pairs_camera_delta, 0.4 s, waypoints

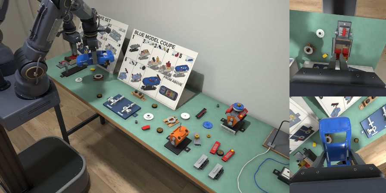R -268 -206 1291, -1 79 62, 28 59 -75, 78. L -412 -260 1434, 0 79 62, -74 -41 53, 11. Base. Camera 807, 1 -79 -62

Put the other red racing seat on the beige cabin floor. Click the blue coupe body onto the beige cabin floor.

R: position x=+0 y=+0 z=+0 grip=-11 | L: position x=+0 y=+8 z=+6 grip=-11 | base forward=+0 left=+0 turn_left=+0.0
